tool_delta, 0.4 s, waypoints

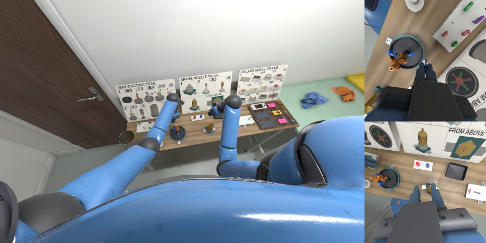R 196 657 454, -21 91 36, 87 0 50, 30. L -70 772 464, -7 100 -5, -57 0 82, 8. Base. Camera 875, 0 86 51, 100 0 0

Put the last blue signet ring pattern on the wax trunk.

R500500500500500500500 L458441512501514487492 B500500500
